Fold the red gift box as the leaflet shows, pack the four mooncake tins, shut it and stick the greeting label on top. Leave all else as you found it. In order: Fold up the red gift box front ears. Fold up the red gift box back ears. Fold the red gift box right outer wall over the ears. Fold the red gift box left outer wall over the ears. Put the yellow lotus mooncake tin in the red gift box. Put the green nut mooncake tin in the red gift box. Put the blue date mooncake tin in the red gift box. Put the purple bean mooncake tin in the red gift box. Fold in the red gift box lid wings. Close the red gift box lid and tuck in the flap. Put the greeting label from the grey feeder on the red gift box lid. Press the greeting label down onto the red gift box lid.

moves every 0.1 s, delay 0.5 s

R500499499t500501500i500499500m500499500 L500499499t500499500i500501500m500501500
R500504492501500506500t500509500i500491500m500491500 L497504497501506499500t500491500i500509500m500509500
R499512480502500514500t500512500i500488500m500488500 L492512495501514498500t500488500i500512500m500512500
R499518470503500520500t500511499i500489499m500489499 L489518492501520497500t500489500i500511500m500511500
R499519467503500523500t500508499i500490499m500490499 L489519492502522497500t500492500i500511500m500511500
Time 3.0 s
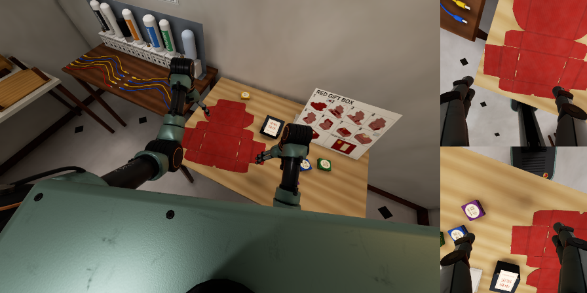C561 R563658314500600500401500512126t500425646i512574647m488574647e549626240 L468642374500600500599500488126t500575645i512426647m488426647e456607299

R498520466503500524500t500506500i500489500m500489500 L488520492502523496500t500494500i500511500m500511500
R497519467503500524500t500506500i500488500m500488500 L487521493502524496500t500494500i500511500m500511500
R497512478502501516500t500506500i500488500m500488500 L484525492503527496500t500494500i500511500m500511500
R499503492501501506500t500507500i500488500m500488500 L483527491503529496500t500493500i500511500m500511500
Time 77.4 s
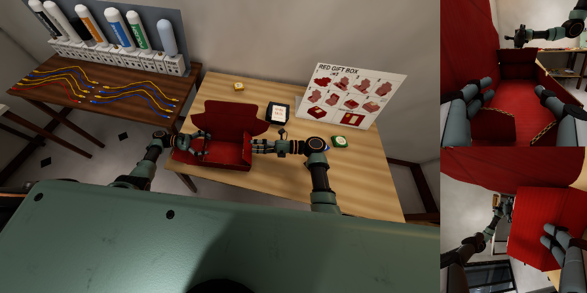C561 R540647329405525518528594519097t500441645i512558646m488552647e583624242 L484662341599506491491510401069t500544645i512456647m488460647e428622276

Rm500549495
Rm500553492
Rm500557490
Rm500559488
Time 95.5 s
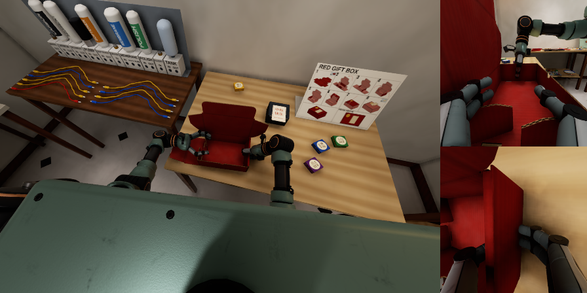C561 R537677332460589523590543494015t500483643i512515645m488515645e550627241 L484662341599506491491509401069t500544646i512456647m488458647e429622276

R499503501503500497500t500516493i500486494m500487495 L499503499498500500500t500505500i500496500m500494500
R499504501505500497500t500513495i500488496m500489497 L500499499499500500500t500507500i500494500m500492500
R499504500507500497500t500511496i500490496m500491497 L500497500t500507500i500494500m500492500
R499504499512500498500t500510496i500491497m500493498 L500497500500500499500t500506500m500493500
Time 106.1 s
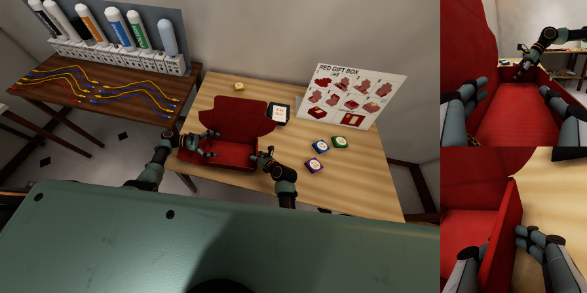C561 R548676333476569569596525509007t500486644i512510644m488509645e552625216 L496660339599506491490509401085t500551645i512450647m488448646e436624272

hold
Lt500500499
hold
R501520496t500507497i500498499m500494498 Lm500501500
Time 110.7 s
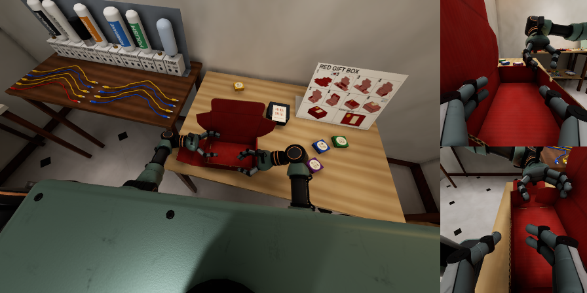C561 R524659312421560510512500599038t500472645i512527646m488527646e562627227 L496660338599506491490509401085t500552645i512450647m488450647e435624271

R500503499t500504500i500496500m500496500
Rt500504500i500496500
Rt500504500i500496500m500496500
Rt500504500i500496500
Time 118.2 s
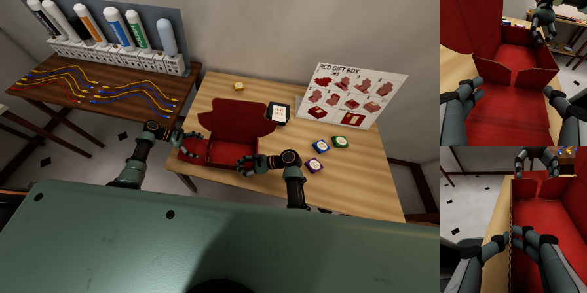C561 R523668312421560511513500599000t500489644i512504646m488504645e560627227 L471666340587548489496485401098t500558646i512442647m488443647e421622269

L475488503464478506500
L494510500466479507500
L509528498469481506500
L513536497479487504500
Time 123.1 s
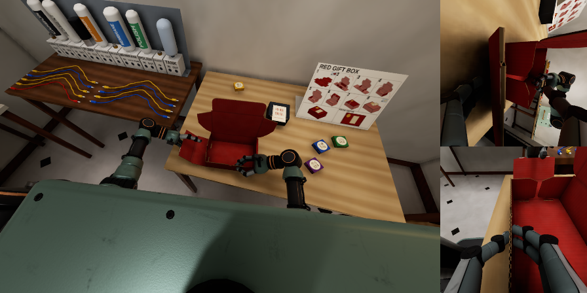C561 R524668312421560511513500599000t500489644i512504646m488504645e560627227 L469667341587547486546412493100t500559645i512443647m488442647e419620272

L514481492507502482500i500501500
L518490491507503482500
L520496491507502486500
L514499494504501492500i500503500
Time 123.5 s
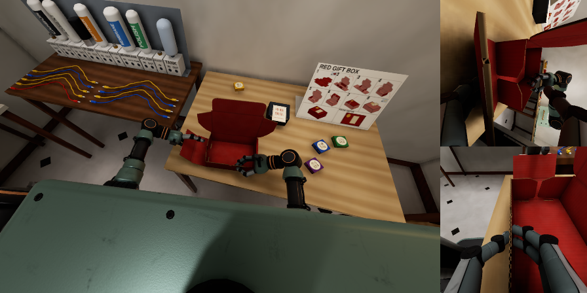C561 R524668312421560511513500599000t500489644i512504646m488504645e561627227 L473661340590542488541409489100t500559645i512441647m488442647e419621268

L506499497i500503500m500501499
hold
hold
L502506500500501500500t500496500i500506500m500505500
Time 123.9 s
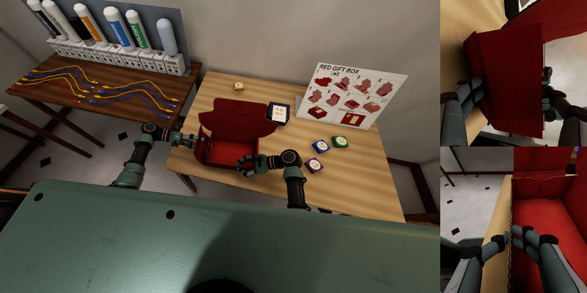C561 R524668312421560511513500599000t500489644i512504646m488504645e561627227 L480655337597521489518404478101t500559645i512440646m488441647e423623266

L503511502t500488500i500514500m500513500
L504512502501500503500i500514500m500514500
L505509501501499506500t500492500i500514501m500513501
L507505500502498510500t500495500i500506501m500506501
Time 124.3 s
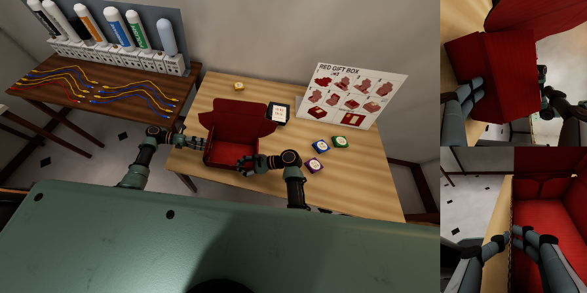C561 R524668312421560511513500599000t500489644i512504646m488504645e561627227 L482655336598517489514404476100t500559645i512442646m488442646e423623266

L508502499502498514500t500496500i500505500m500505500
L509501498502497516500t500494500i500505500m500505500
L508500498503496517500t500496500i500501500m500501500
L508501499503495517500t500488499i500512499m500512499
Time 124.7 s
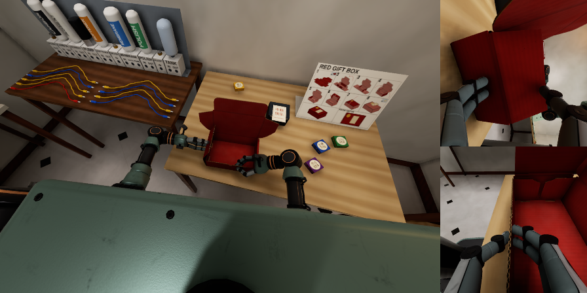C561 R524668312421560511513500599000t500489644i512504646m488504645e561627227 L483658337598519489516404475081t500550645i512452646m488452646e425623268

L507502499503496517500t500475495i500522496m500523496
L507503499503496517500t500466491i500529493m500530493
R500499500500500500500 L507504499503496517500t500480495i500518496m500519496
L506505499502496514500t500498500i500504500m500507499
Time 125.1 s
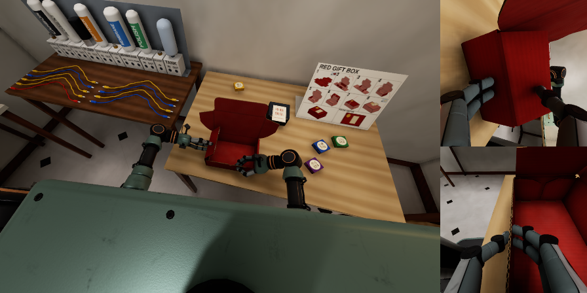C561 R524668312421560511513500599000t500489644i512504646m488504645e561627227 L486661337591540493537411473066t500544645i512461647m488460646e427625262

L505507499501497512500t500510503i500494502m500498501
L504509500501498511500t500515504i500489503m500492502
Rm500493497 L504510501501498510500t500516503i500488502m500489502
L502509501501498508500
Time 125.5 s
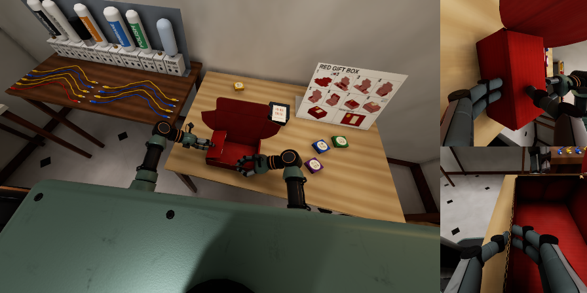C561 R524668312421560510513500599000t500488644i512504646m488503645e561627227 L488662338578562502560425472024t500520641i512481643m488477644e434626257

L500507500501499507500t500505501i500490501m500490501
L500504499t500502501i500492501m500493501
L500502499500500502500t500501501
R499499499
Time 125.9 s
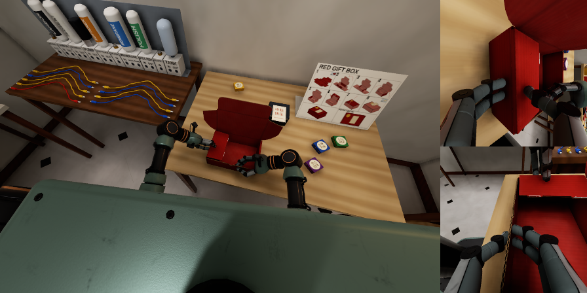C561 R524668312421560511513500599000t500488645i512504646m488503645e561627227 L489665339566575507573438473039t500531644i512475645m488475645e442627256

hold
L500499499500500500500t500499501
Lt500498501
hold
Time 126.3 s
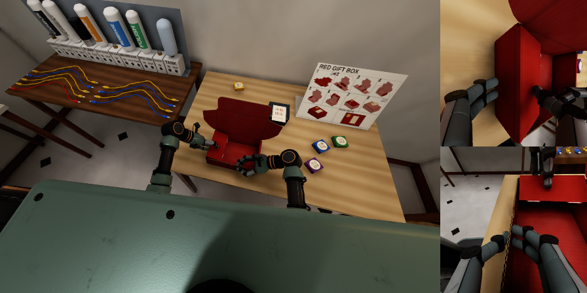C561 R524668312421560511514500599000t500488644i512504646m488503645e560627227 L489667339560580509578444474058t500539645i512465646m488464646e445627255

Lt500497500
L500501499
L500502499
L500503498t500497499
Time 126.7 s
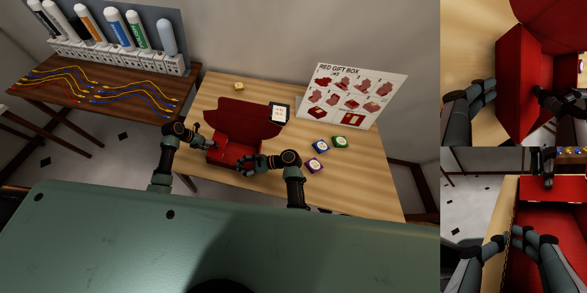C561 R524668312421560511514500599000t500488644i512504646m488503645e560627227 L489667339560580509579444474060t500540646i512463647m488464646e445627255

L500504497
hold
hold
hold
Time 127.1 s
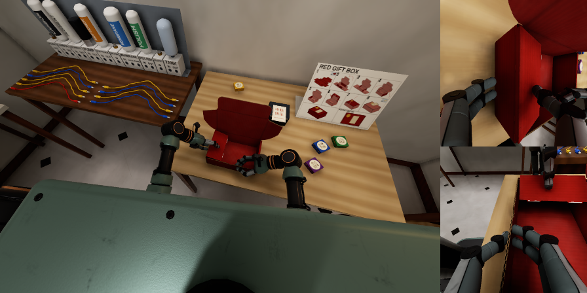C561 R524668312421560511514500599000t500488644i512504646m488503645e560627227 L489667339560580509579444474059t500539646i512463647m488464646e445627255

R498499500 L498505500499501503500t500499500i500506500m500506500
R495499500 L495509501500502506500t500499500i500512500m500512500
R494499500 L494511502500502507500t500500501i500512500m500512500
R493499500 L494512502500501508500t500498500i500499500m500499500
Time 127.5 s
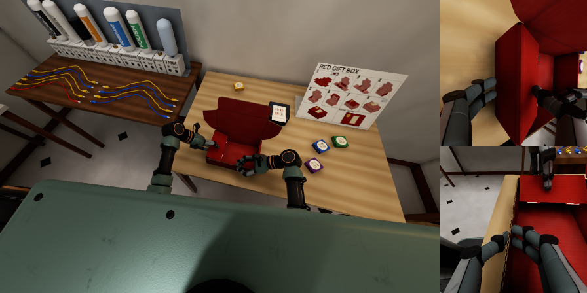C561 R523668312421560511513500599000t500488644i512504646m488503645e560627227 L489668339560580509579444474057t500538645i512463647m488464646e445627255

R493499500 L493511501499499509500t500492499i500499499m500499499
R494499500 L491510499497498509500t500485497i500503498m500503498
R494499500 L489509498496496509500t500482496i500509497m500509497
R494499500 L489508498496495509500m500507498
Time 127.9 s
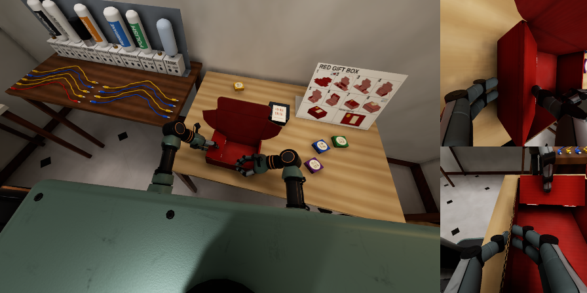C561 R523668312421560511514500599000t500488644i512504646m488503645e559627227 L488669340556582509581447473053t500538645i512468647m488469647e446627256

R494499499 L491507498496496509500t500485497i500510499m500509499
R495499499 L493506499495498510500i500508499m500508499
L496505501495498511500t500487497i500507499m500507499
L498505501495499510500t500488497i500506499m500507499
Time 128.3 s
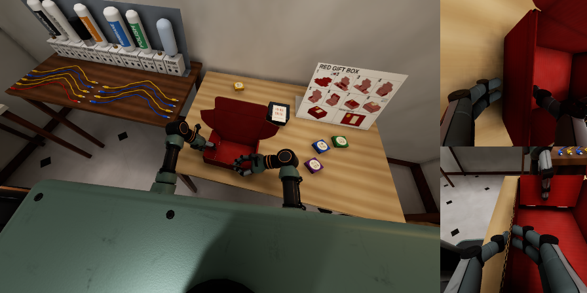C561 R520668313421560511514500599000t500489644i512504646m488503645e556627228 L485674340546588507587457475044t500533645i512472646m488473646e448627257

L499503500497500506500t500488497m500506499
L499502500499500503500t500490498
Lt500494500i500501501m500503501
Lt500498501i500499502m500500501
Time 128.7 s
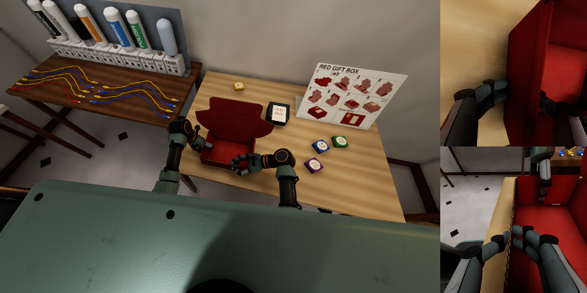C561 R517668313421560511514500599000t500489644i512504646m488504646e553627228 L482677340534594503593467482023t500523643i512483644m488483644e452626259

Lt500497500i500500501m500502500
L498502500t500486494i500508497m500509496
L497502500t500475487i500516492m500518492
L496501500t500474486i500516492m500518492
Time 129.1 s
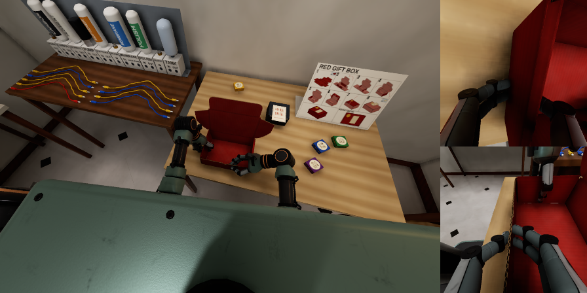C561 R517668313421560511514500599000t500489644i512504646m488504646e553627228 L481678340525597500596475484014t500518643i512487643m488486644e456625262

L497500500500500499500t500475487i500516493m500518492
L497499500500500497500m500517493
L497498500500500496500t500477488
L496498500501500494500i500514494
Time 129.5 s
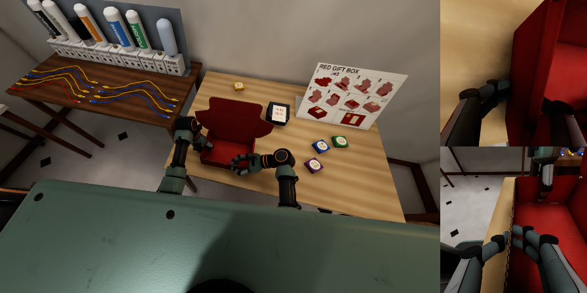C561 R517668313421560511513500599000t500489644i512504646m488504646e553627228 L481678340525597499596475484014t500519644i512488644m488487644e456625261

L497499500501500493500t500476487
L497499500501500493500
L497498501502500492500
R501500498 L497497501502500492500
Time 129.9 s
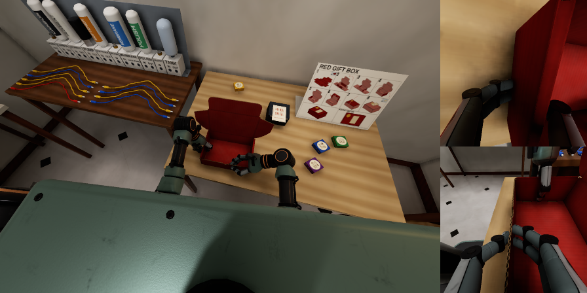C561 R517667313421560511514500599000t500489644i512504646m488504646e553627228 L480679340526596499595474484004t500513642i512493642m488491642e454625262

L497497501502500493500t500474485i500513494
L498498501502500495500
hold
hold
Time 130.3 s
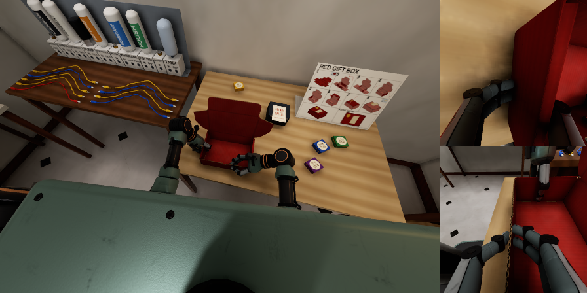C561 R517667313421560511514500599000t500489644i512504646m488504646e553627228 L479679340535594499592465484005t500515643i512493643m488492643e448626261

L499500500506500497500t500476487i500511496m500514495
L499500499512500497500t500480490i500507498m500510497
L499501498516500497500t500483492i500505499m500508498
L499501498517500497500t500485493i500504499m500506498
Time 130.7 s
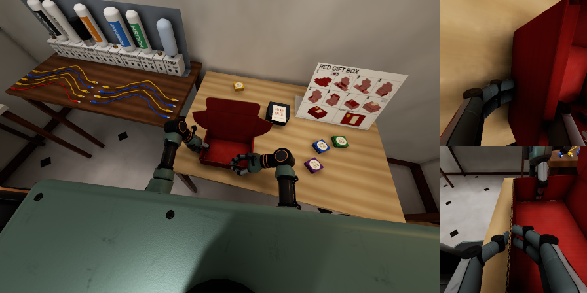C561 R517667313421560511514500599000t500489644i512504646m488505646e553627228 L479678340541591501590460483005t500515643i512493643m488492643e445626260

L499501498518499498500t500487494i500503499m500505499
L499501498520499498500t500488495i500502499m500504499
L499501498521499498500m500503500
L499501498520500498500t500489496
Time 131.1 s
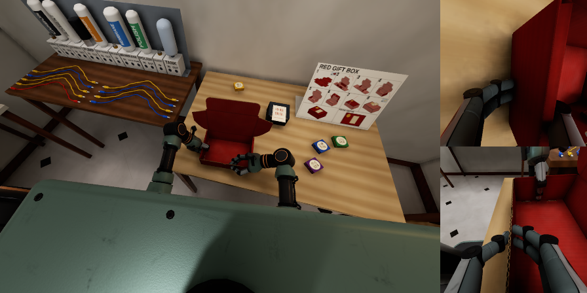C561 R517667313421560511514500599000t500489644i512504646m488505646e553627228 L479678340541590511590462479006t500515643i512493643m488492643e445627253

L498502498520500497500t500490496m500503500
L498503499519501496500i500503499
L498506498516501497500t500492497i500504498
L497510498513502497500
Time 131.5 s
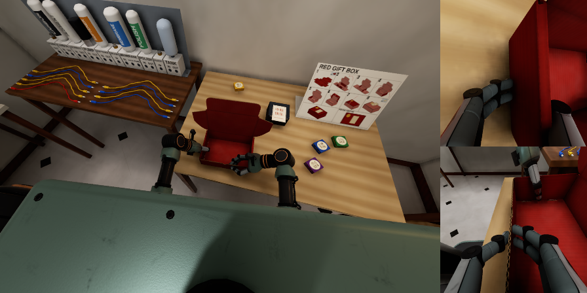C561 R517667313421560511513500599000t500489644i512504646m488505646e553627228 L479678340542584534590467471006t500515643i512491644m488492643e445627240

L497514498509502497500
Rm500490495 L497519497
L497522497
L496523496505505498500
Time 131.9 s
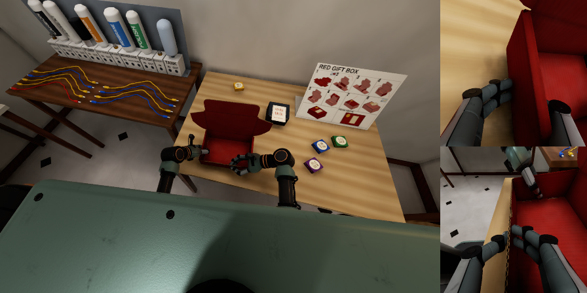C561 R516667314421560511513500599000t500489645i512503646m488505646e553627229 L479676341543574552590472465007t500514643i512490645m488490644e445626233

L495522495
L494521495
hold
hold
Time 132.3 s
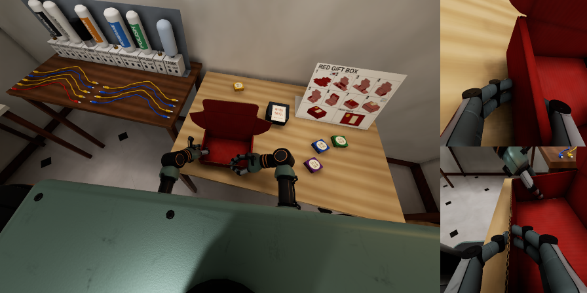C561 R516667314420559511514499599000t500489645i512504646m488505646e552627230 L478677342541570559591475466007t500514643i512491644m488491644e445626230

hold
L495515496505505499500t500497499i500502500m500502500
L496510497504503500500t500501500i500501500m500501500
L498505498503503500500t500501500i500499500m500499500
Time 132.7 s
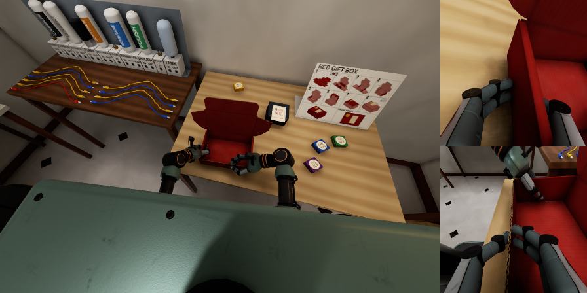C561 R516667314420559511514499599000t500489644i512504646m488505646e552627230 L479677343542570558591473467007t500514643i512490644m488490644e445626231

L501500498503503497500t500501500i500496500m500497500
L501498498503502496500t500502500i500495500m500495500
L500497498t500506501i500491501m500491501
L500497497t500509501i500491501m500491501
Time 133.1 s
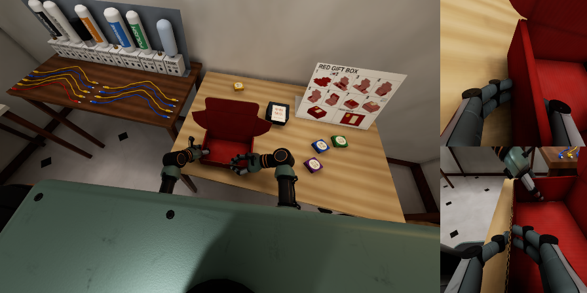C561 R516667314420559511514499599000t500489644i512504646m488505646e552627229 L479678342540571557591473469008t500515643i512491644m488490644e447626231

L499497497t500510502i500492502m500492502
L499497498t500508501i500495501
Lt500506501i500497501
hold
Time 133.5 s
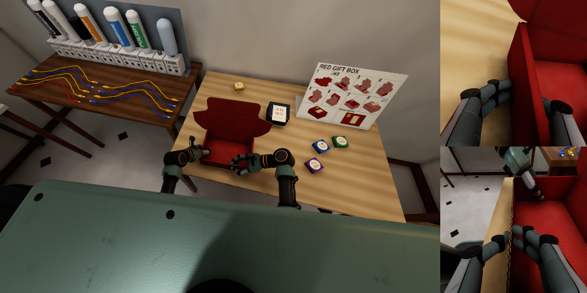C561 R517667313421560511514500599000t500489644i512504646m488505645e553627228 L479677341539572557592474469014t500518644i512487644m488486645e448625229

Lt500501501m500499500
L500499500501501499500t500496500i500504500m500504500
L500498503503503498500t500488500m500505500
L500497506505505498500t500499500i500505500m500505500
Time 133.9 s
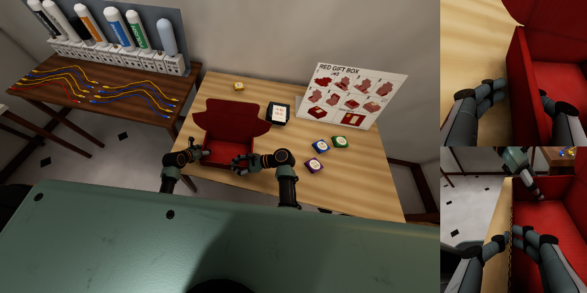C561 R517668313421560511513500599000t500489644i512504646m488505645e553627228 L479676341541571558591473468034t500529645i512478646m488477647e447625228

L500497507506506497500t500498499i500502500m500502499
L500497507506506497500t500489495i500508497m500508496
L499498506505505497500t500476490i500516493m500517493
L499500506505505497500t500471486i500521490m500521491
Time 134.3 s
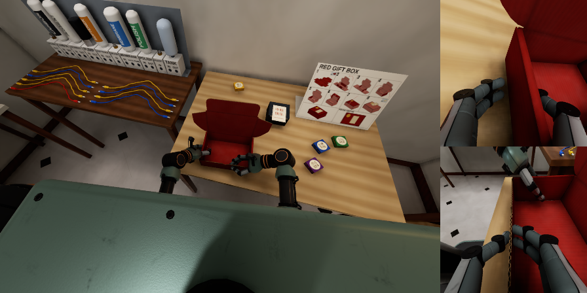C561 R517668313421560511513500599000t500489644i512504646m488505645e553627228 L479676341543569558590473466033t500529646i512479646m488478647e445625229

L499505504t500480490m500516493
L498509503t500481491i500518492m500518492
L498513502i500517493m500517493
Ri500487493m500491496 L499518502t500481492i500515494m500516494
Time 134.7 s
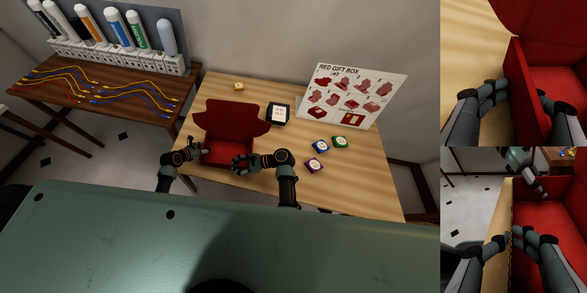C561 R517668313421560511513500599000t500489644i512504646m488505645e553627229 L480674344549563560586473457017t500519643i512486645m488486644e441626231

L499522501t500482492m500514494
L499525501t500484493i500512495m500513495
L499525501t500485494i500511496m500511496
L500525501t500486495i500509497m500510497
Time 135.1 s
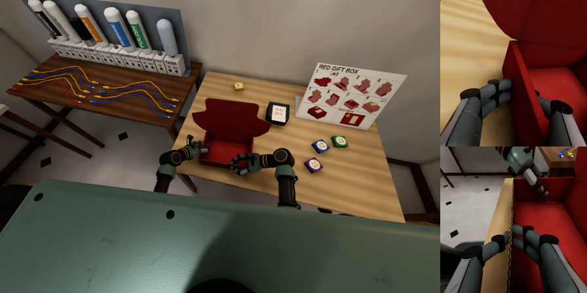C561 R516667314420559511514499599000t500490644i512505646m488505645e553627230 L480675346551561561586473456006t500514641i512490643m488490643e441626233

Lt500486495i500508497m500508497
Lt500487496m500508498
Lt500488496i500507498m500507498
hold
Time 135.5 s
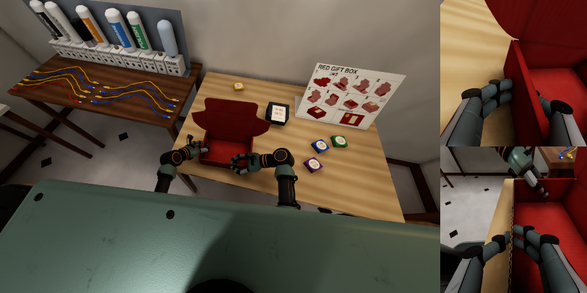C561 R516667315420559512514499599000t500490644i512506646m488506646e552627231 L479675348549561562587473458006t500515641i512491643m488491643e441626235

Lt500490497i500505499m500506499
L500525501t500491497i500504499m500505499
Rt500511495i500485493 Lt500492498m500504499
Li500503499
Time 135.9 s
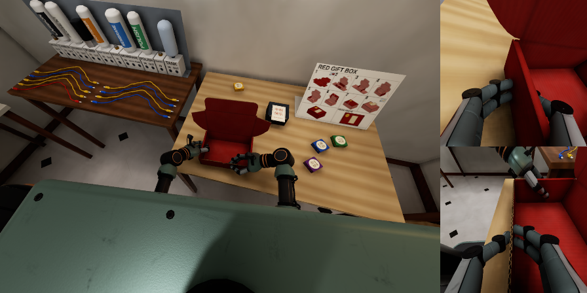C561 R516667315420559512514499599000t500490644i512506646m488505646e552627231 L479675348549561562587473458006t500515642i512492643m488491643e441626235

L499525500t500493499m500503500
Li500503500
hold
Lt500493498i500502500
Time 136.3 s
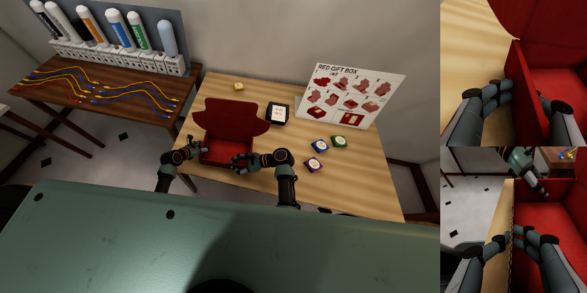C561 R516667315420559512514499599000t500490644i512506646m488505646e552627231 L479675348549561562587472458007t500515642i512491643m488491643e441626235

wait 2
R503502501t500506497i500492496m500494497 L500519500502504499500t500497499i500502500m500502500
R502502500t500501500i500499500m500499500 L500513500501503499500t500499500i500501500m500501500
R502501500t500499500i500501500m500501500 L500507500501503499500t500501500i500499500m500499500
R501500500500500500500t500498500i500503500m500503500 L501501499502502499500t500502500i500497500m500497500
R500499500t500497499i500503499m500504499 L501499499t500503500i500496500m500496500
R499498500t500493500i500510500m500509500 L500498499t500508501i500489501m500489501
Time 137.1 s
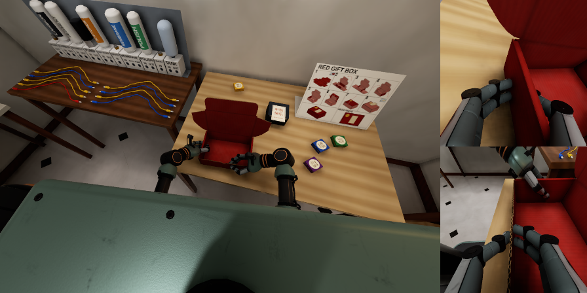C561 R516667315420559511514499599000t500490645i512505647m488505646e553627231 L479675347549562561587472459008t500516642i512491644m488490644e441626235

R500496499t500484500i500517500m500517500 L499498498t500518502i500482502m500482502
R501493498t500479501i500523500m500522501 L499497497t500520502i500483502m500484502
R503484498t500486501i500517500 L499493497t500516502i500488502m500489502
R505475498t500493500m500510500 L499488497t500502501m500494501
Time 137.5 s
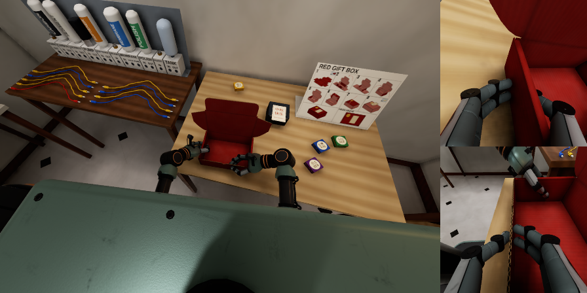C561 R517667313420560511514499599004t500487645i512508647m488508646e553627228 L479675345548563561587473459014t500519642i512488644m488488644e442626231

R507472498 L498481496t500495501
R510472498 L497474496t500494500m500498500
R514472497501500501500m500501500 L496470494i500499500
R517473497 L495467492
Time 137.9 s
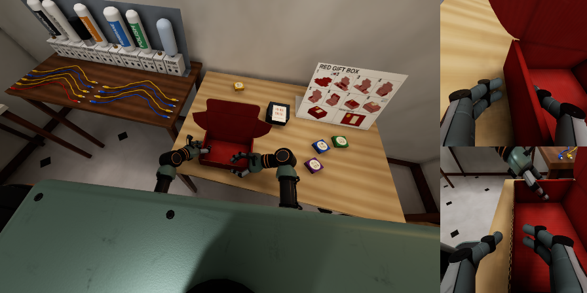C561 R518663313420560511514499599044t500468646i512529647m488529647e553627227 L479673344549562561587473458052t500539645i512470646m488470646e441626231

R511484497 L492465487
R504494498 L489465485
L491477489
L496492495
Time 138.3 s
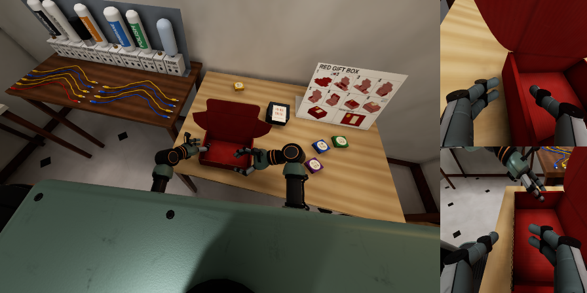C561 R521653312421560511514499599049t500466645i512533647m488532646e556627227 L478665343549562561587473458050t500535646i512468647m488468647e440625229

hold
hold
hold
hold
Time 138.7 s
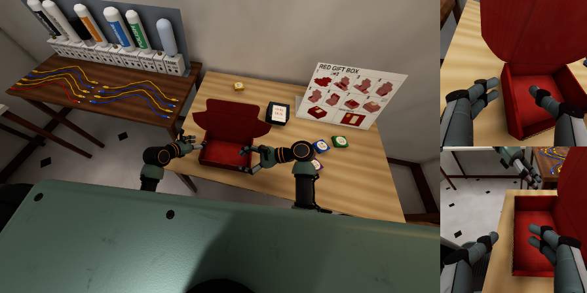C561 R525647312420559512514499599049t500466645i512533647m488533647e563627227 L474650338549562561587473458050t500534645i512467647m488467647e433624225

L499500499
hold
hold
hold
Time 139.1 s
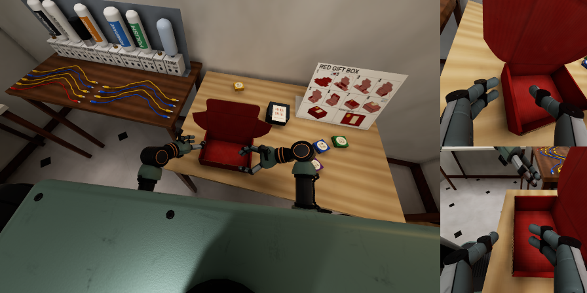C561 R525647312420559512514499599049t500466645i512533647m488533647e563627227 L474650338549562561586473458050t500534645i512467647m488467647e432624224

R523499504t500492500i500509500m500509500 L482498504501509509500t500508500i500491500m500491500
R546498508t500483500i500517500m500517500 L464495508503518518500t500517500i500483500m500483500
R557498511t500482500i500519500m500519500 L456494510503522522500t500519500i500481500m500481500
R557498511 L456495510503522523500
R556498510t500494500m500506500 L456494510503522523500
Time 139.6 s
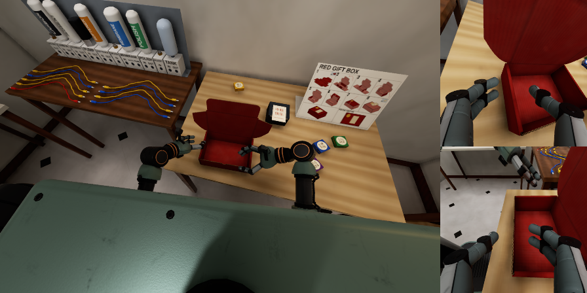C561 R525647312420559512514499599049t500466645i512533647m488533647e563627227 L474650338549562561586473458050t500534645i512467647m488467647e432624224

R555499509 L456493509502522522500
R556498509 L453493509502523521500
R555498510 L453494509501523521500
R555498510 L452494510500524521500
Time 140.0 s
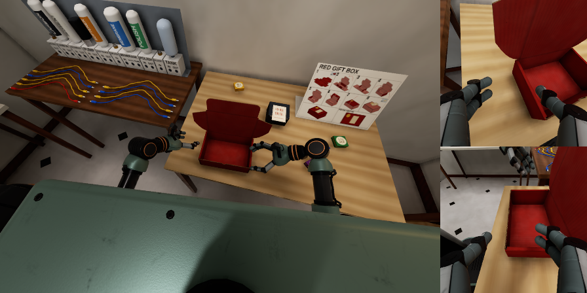C561 R543646315420559512514499599083t500450646i512549647m488549647e591621230 L459649341547572551577496436084t500551646i512451647m488450647e404617238

R550499509 L451494510499524520500
R532499505 L448494511498524519500
R511499501 L447494511498524518500
L446494511497524517500
